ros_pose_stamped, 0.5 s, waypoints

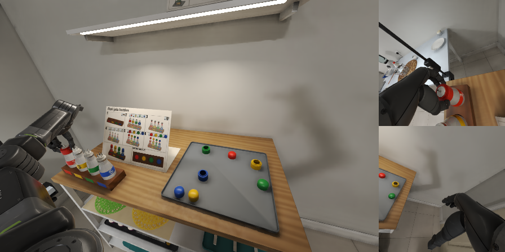R 447 -161 408, 0 0 -100, 100 0 0, 96, tips 15 -12 123, 21 106 124, 4 106 125, -13 107 122, -28 104 102. L 130 877 140, 0 1 -100, 70 -72 -1, 37, tips 14 -20 124, 24 -71 125, 5 -72 125, -10 -42 56, -22 -42 51. Base. Camera 121 58 513, 65 58 -48, 63 -77 -7
right_pose: {position: {x: 0.4468, y: -0.1608, z: 0.4080}, orientation: {x: -0.708, y: -0.706, z: -0.001, w: 0.000}}
right_gripper: {position: 0.0960}
right_thumb: {thumb_x: 0.0150, thumb_y: -0.0121, thumb_z: 0.1231}
right_index: {index_x: 0.0211, index_y: 0.1057, index_z: 0.1242}
right_middle: {middle_x: 0.0040, middle_y: 0.1063, middle_z: 0.1253}
right_ring: {ring_x: -0.0125, ring_y: 0.1067, ring_z: 0.1216}
right_little: {little_x: -0.0281, little_y: 0.1044, little_z: 0.1022}
left_pose: {position: {x: 0.1300, y: 0.8771, z: 0.1405}, orientation: {x: -0.926, y: -0.377, z: 0.000, w: 0.004}}
left_gripper: {position: 0.0367}
left_thumb: {thumb_x: 0.0141, thumb_y: -0.0197, thumb_z: 0.1241}
left_index: {index_x: 0.0244, index_y: -0.0710, index_z: 0.1253}
left_middle: {middle_x: 0.0050, middle_y: -0.0719, middle_z: 0.1249}
left_ring: {ring_x: -0.0100, ring_y: -0.0425, ring_z: 0.0561}
left_little: {little_x: -0.0219, little_y: -0.0416, little_z: 0.0509}
base: {forward: 0.0000, left: 0.0000, turn_left: 0.000}

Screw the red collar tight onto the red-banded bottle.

right_pose: {position: {x: 0.4465, y: -0.1598, z: 0.4080}, orientation: {x: -0.708, y: -0.706, z: -0.001, w: 0.000}}
right_thumb: {thumb_x: 0.0149, thumb_y: -0.0120, thumb_z: 0.1231}
left_pose: {position: {x: 0.1316, y: 0.8767, z: 0.1272}, orientation: {x: -1.000, y: -0.028, z: 0.002, w: 0.001}}
left_gripper: {position: 0.0218}
left_thumb: {thumb_x: 0.0185, thumb_y: -0.0534, thumb_z: 0.1140}
left_index: {index_x: 0.0215, index_y: -0.0541, index_z: 0.1204}
left_middle: {middle_x: 0.0052, middle_y: -0.0555, middle_z: 0.1195}
left_ring: {ring_x: -0.0105, ring_y: -0.0420, ring_z: 0.0567}
left_little: {little_x: -0.0214, little_y: -0.0412, little_z: 0.0512}
base: {forward: 0.0001, left: -0.0001, turn_left: 0.000}
